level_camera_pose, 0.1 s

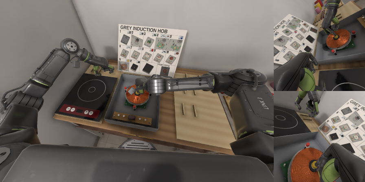R 8 472 333, -13 99 5, -34 -9 94, 0, tips 21 44 81, 18 44 123, 6 43 75, -10 40 66, -22 39 60. L -200 419 423, 1 100 1, -96 1 -28, 30, tips 16 -16 107, 16 -78 108, 6 -43 74, -10 -40 66, -21 -39 60. Base. Head 3 55. Camera 555, 0 82 58, 100 0 0
R502618333487599505466491594000t500500500i500500500m500500500r500500500l500500500 L450605356501600501404501472030t500500500i500500500m500500500r500500500l500500500 B500500500 E500500

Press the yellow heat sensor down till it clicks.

R502623332488599503466493594000i499505502 Lm500500499
